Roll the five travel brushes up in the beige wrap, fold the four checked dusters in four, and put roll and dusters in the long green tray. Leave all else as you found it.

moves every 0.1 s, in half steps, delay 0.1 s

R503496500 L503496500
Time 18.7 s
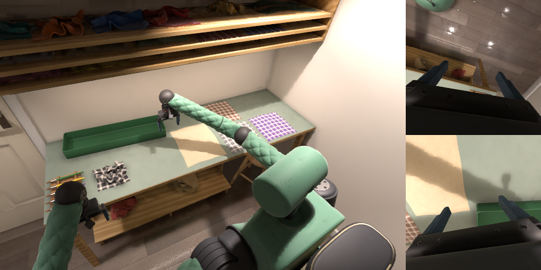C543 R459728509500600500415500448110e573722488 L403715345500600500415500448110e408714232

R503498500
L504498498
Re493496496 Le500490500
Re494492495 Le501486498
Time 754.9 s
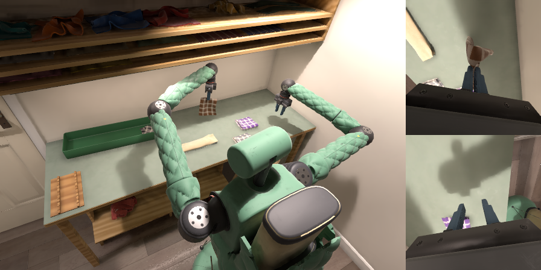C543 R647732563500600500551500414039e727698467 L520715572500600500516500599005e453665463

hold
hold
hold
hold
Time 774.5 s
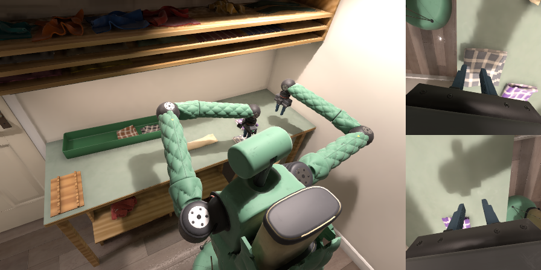C543 R647733563500600500551500414039e727698467 L584747507499600500467500594030e464670468

L546518492501486498500
L536512492500488500500
L521504494500492500500
hold
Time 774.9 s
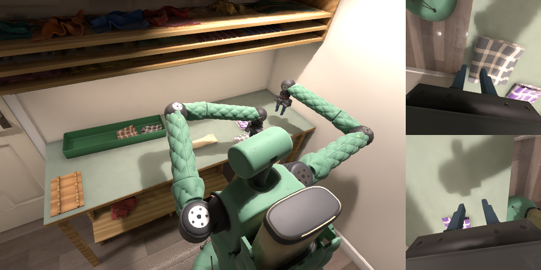C543 R647733563500600500551500414039e727698467 L593750506499600500458500591030e473673471

hold
L497498497
hold
hold
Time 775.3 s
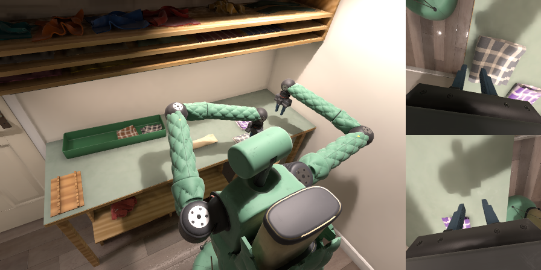C543 R647732563500600500551500414039e727698467 L593751505500600500457500590030e474673471

hold
L498496496
hold
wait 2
L495508493e507508504
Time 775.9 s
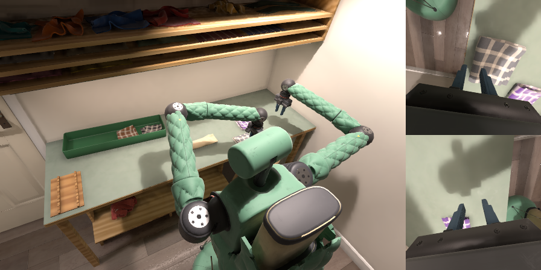C543 R647733563500600500551500414039e727698467 L593751505500600500457500590030e474673471

L492520491
L491524492
L494522495
L497520497
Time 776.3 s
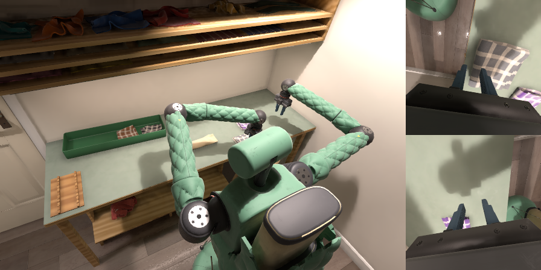C543 R647733563500600500551500414039e727697467 L592755504500600500457500590030e473674471

L498518499
L497518500
L497516500
L497514500
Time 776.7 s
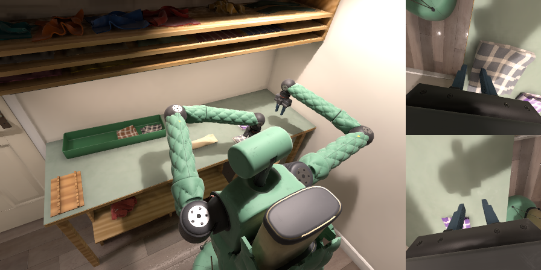C543 R647733563500600500551500414039e727697467 L592760504500600500457500590030e473677472

L497510500
hold
hold
hold
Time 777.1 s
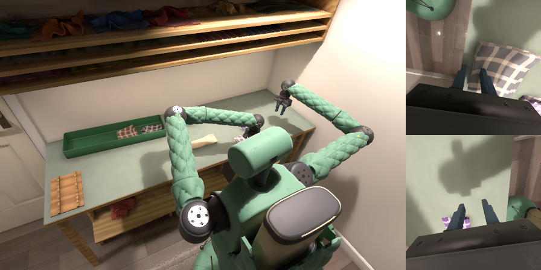C543 R647732563500600500551500414039e727697467 L591762505500600500457500590030e472678472

L499502502500500500496
L497500503500500500494
L496500505
L496502505500500500496
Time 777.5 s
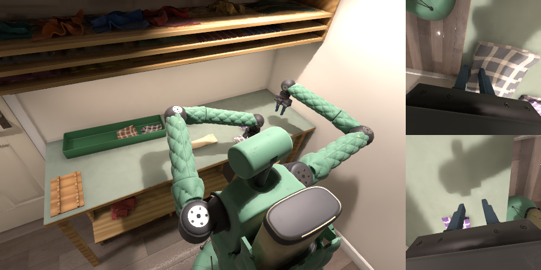C543 R647733563500600500551500414039e727697467 L591762505499600500457500590024e472678472

L496500502e506506502
L496500502500500500496e506506502
L496500505e506508502
L497500503500500500496
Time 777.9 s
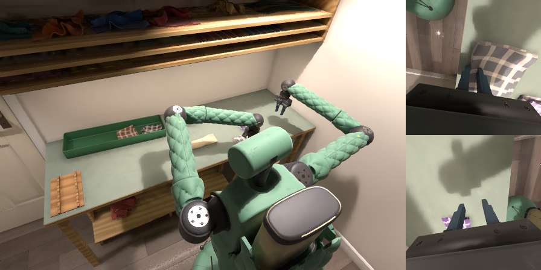C543 R647733563500600500551500414039e727697467 L591762506500600500457500590016e472678472

L496500505
L495500503500500500497
L496500502
L496500502500500500497
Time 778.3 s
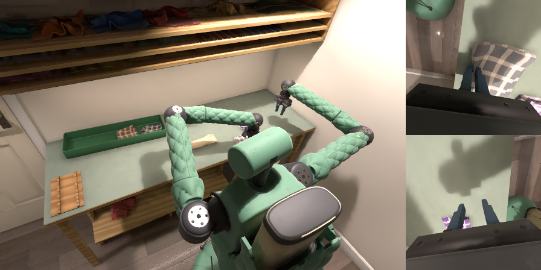C543 R647733563500600500551500414039e727698467 L590762507500600500457500590009e472678472

L496500502
hold
L497500500
hold
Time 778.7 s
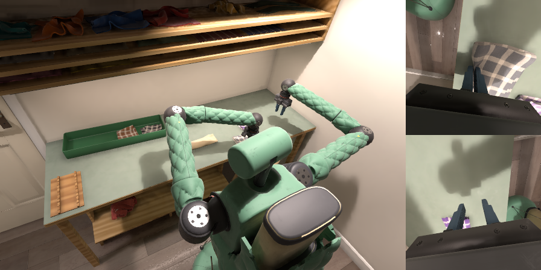C543 R647733563500600500551500414039e727698467 L590762508500600500457500590005e472678472

L498500499502500501508
hold
hold
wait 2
L497488500
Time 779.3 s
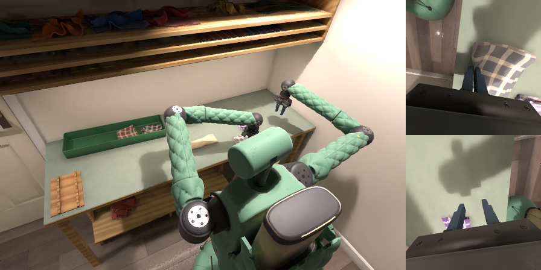C543 R647733563500600500551500414039e727698467 L590762508499600500457500590005e472678472

L497476503
L496466505
L496462505
L493458508
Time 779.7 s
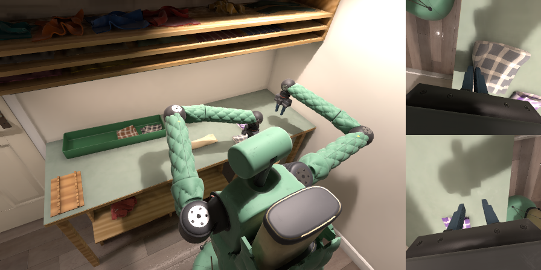C543 R647733563500600500551500414039e727698467 L589758509499600500457500590005e471676471

L491456511500502500500e500486497
L490450515501504498500e500484497
L487446518500506500500e500486497
L485446521500506500500e500490497
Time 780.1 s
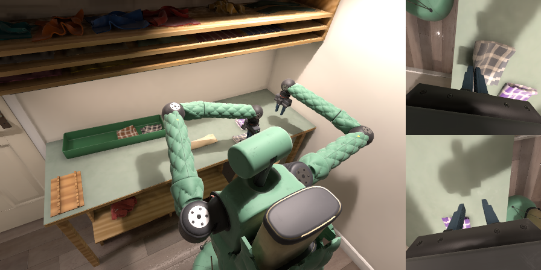C543 R647732563500600500551500414039e727697467 L588749512500600500458500591005e470672470

L483444523500506500500e498488496
L482444521500506500500e500490497
L480446517500508500500e500490497
L473444513500512500500e494488495
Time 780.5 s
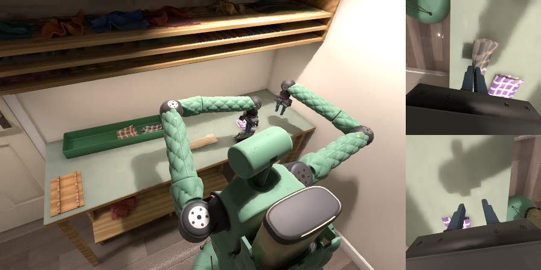C543 R647733563500600500551500414039e727698467 L584737517500600500462500593005e468667468

L464442508500516500500e484488491
L453442502500518500500e474488488
L446442498500518500500
L440446496500518500500
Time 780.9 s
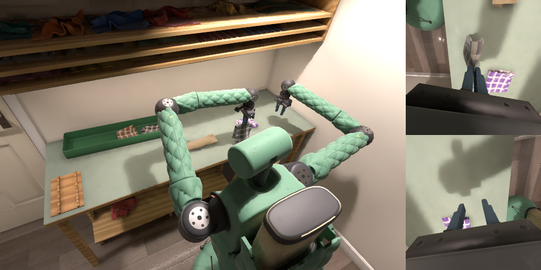C543 R647733563500600500551500414039e727698467 L576725520500600500474500596005e462662465

L434452494500518500500
L433464495500518500500
L430474498500518500500e457502482
L423482500500520503500e454504479
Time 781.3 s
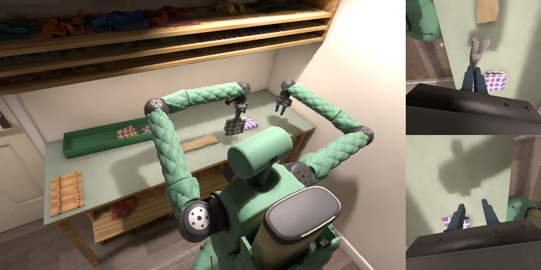C543 R647732563500600500551500414039e727698467 L563715520500600500487500599005e450661460

L421486500502522501500e452514480
L416488499500522500500e449518477
L409488501500522500500e447514473
L405490500500522500500
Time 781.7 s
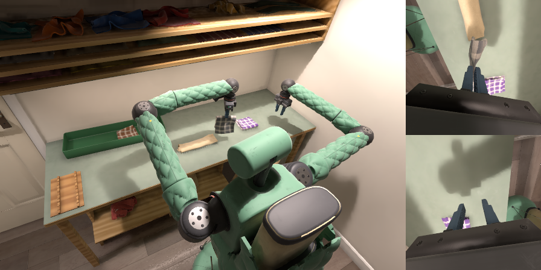C543 R647733563500600500551500414039e727698467 L545712520500600501503499600005e437661453

L408492500499520502500
L442494500499512502500
hold
hold
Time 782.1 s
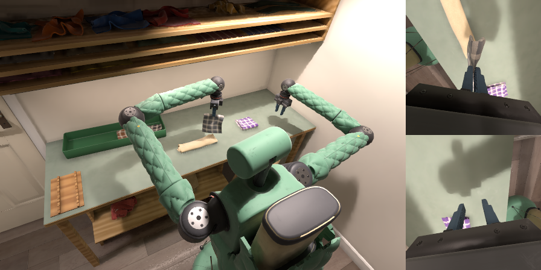C543 R647732563500600500551500414039e727698467 L527711521500600500517500599005e425664447

hold
L452494498501508498500e478510486
L405492500501518498500e449516464
L385492499500522497500e443522459
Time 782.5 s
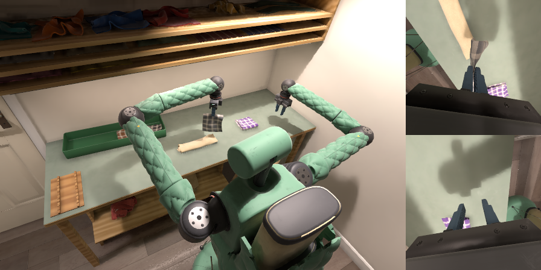C543 R647733563500600500551500414039e727698467 L524711522499600500520500598005e423664445

L391494499500522500500e450522463
R501498498 L395494500500522503500e455520464
L398496499499522502500e459520465
L395496500500522500500e457522461
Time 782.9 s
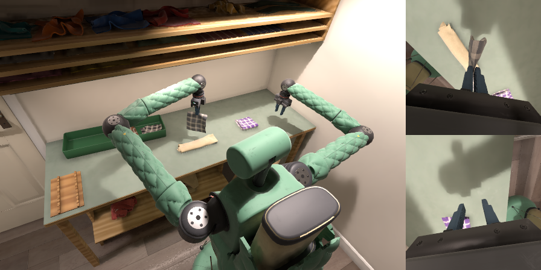C543 R647732563500600500551500414039e727698467 L499710522500600500536500593005e409668434

L393496498500522500500e462520462
L393496498500522500500e466520466
L395496497502520501500e466520463
L393496498502520501500e470518467
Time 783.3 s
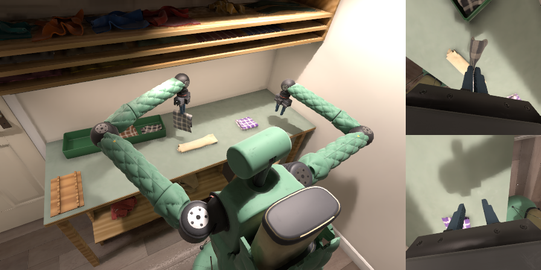C543 R647732563500600500551500414039e727698467 L476710523501600500551500586005e399671423

L391496499500520500500e474518469
L391498499500520500500e477518472
L389498500500520500500e478516471
L389498500502520501500e481514473
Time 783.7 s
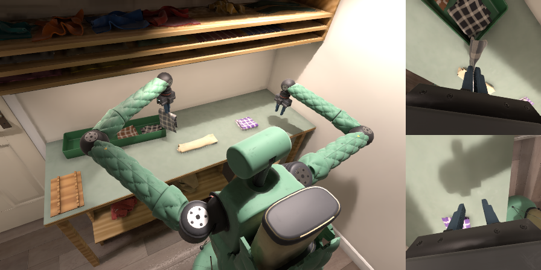C543 R647733563500600500551500414039e727698467 L453710523501600500564500577005e391674414

L389498500502520501500e484514479
L391498499500520500500e486516480
L389498497500520500500e489512485
L396498495502520501500e490510487
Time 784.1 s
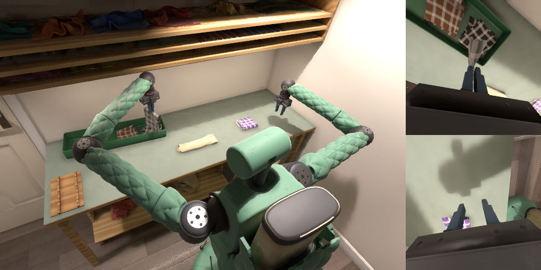C543 R647733563500600500551500414039e727698467 L428710524501600500575499566005e386677406

L397496494500520503500e494510492
L402498492502520501500e494512495
L407500492500520500500e495512493
L414498490500520500500e497506495
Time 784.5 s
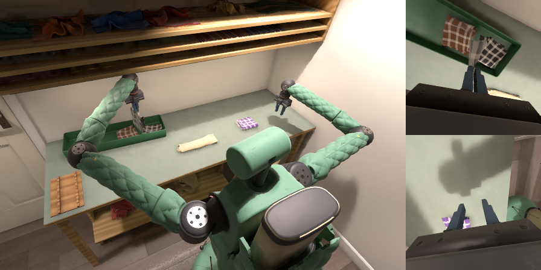C543 R647733563500600500551500414039e727698467 L405710524500600500584500554005e383679401

L422500486502520501500e497504497
L433500482502518501500
L440502480500516500500
L444508479501510498500
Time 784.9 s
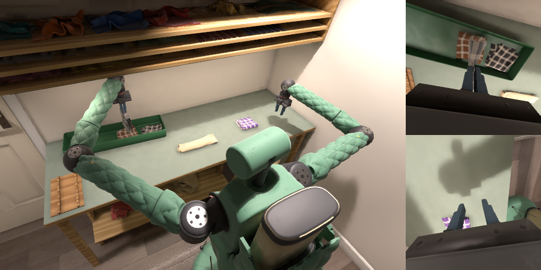C543 R647733563500600500551500414039e727698467 L388711521500600500591500541005e381679396

L450516478
L454522479501500498500
L459524480501500498500
L465522483501500498500e497512497
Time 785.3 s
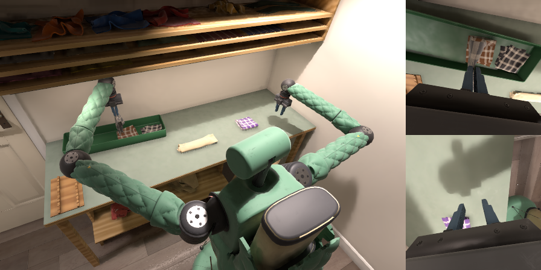C543 R647733563500600500551500414039e727698467 L377714517502600501593498536005e379683392

L473520485501500498500e498506499
L485510490e500510506
L494502495501500498500e503508515
hold
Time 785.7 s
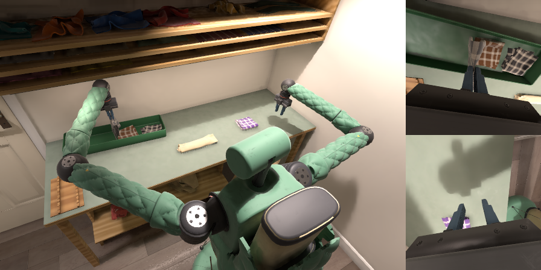C543 R647733563500600500551500414039e727698467 L371719515503600501593497537005e377684389

hold
hold
hold
hold
